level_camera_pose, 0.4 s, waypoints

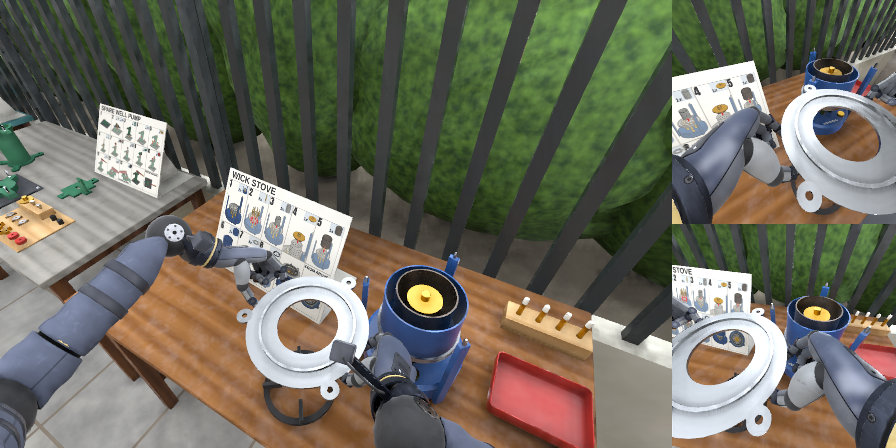R 37 541 277, -46 82 34, 58 0 81, 32, tips 15 15 124, 15 79 125, 6 44 75, -9 41 66, -21 39 59. L -130 540 416, 42 82 -40, -69 0 -72, 32, tips 15 -14 124, 15 -79 125, 6 -43 75, -10 -41 66, -21 -39 60. Base. Head 16 40. Camera 763, 0 65 76, 100 0 0
R509635319454582534558500581032t500500500i500500500m500500500r500500500l500500500 L467635354542582460431500428032t500500500i500500500m500500500r500500500l500500500 B500500500 E500500

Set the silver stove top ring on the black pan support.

R504653318453582533558500581032t503501500 L462653352541582460431500428031t502499500i500499500l500500499
